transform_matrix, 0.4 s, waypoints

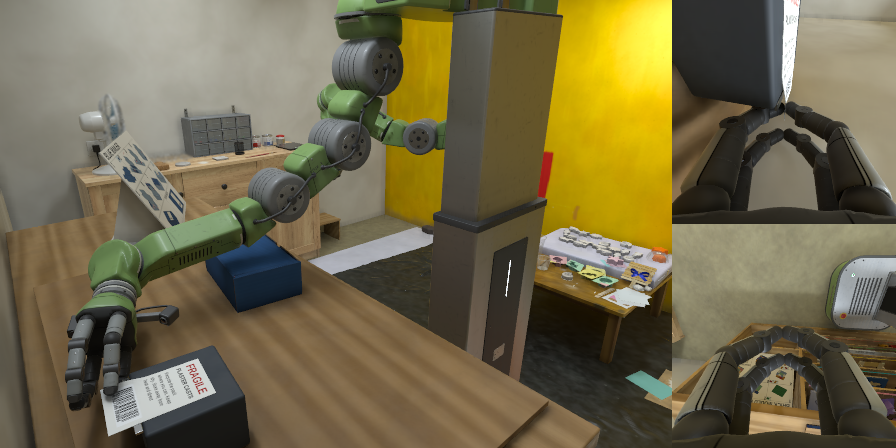R 494 -8 101, 10 0 -99, -99 -4 -10, 0, tips 19 -8 146, 18 5 146, -18 6 146, -18 -7 146. L -123 818 92, -91 37 -19, -20 1 98, 0, tips 18 7 147, 18 -7 147, -18 -7 148, -18 7 148. Base. Camera -622 849 442, 74 -58 -34, -63 -78 -2
right matrix: 0.043 -0.994 0.103 0.494 -0.999 -0.043 0.002 -0.008 0.002 -0.103 -0.995 0.101; gripper: 0.000; thumb: 0.019 -0.008 0.146; index: 0.018 0.005 0.146; middle: -0.018 0.006 0.146; ring: -0.018 -0.007 0.146
left matrix: -0.364 -0.202 -0.909 -0.123 -0.929 0.008 0.370 0.818 -0.067 0.979 -0.191 0.092; gripper: 0.000; thumb: 0.018 0.007 0.147; index: 0.018 -0.007 0.147; middle: -0.018 -0.007 0.148; ring: -0.018 0.007 0.148
base: 0.000 0.000 0.000

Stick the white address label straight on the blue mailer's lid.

right matrix: 0.044 -0.994 0.103 0.494 -0.999 -0.043 0.003 -0.008 0.002 -0.103 -0.995 0.101; thumb: 0.019 -0.006 0.144; index: 0.018 0.001 0.145; middle: -0.018 0.003 0.145; ring: -0.018 -0.003 0.144
left matrix: -0.364 -0.202 -0.909 -0.123 -0.929 0.008 0.370 0.818 -0.068 0.979 -0.191 0.091; thumb: 0.018 -0.015 0.134; index: 0.018 0.024 0.127; middle: -0.018 0.025 0.126; ring: -0.018 -0.027 0.125
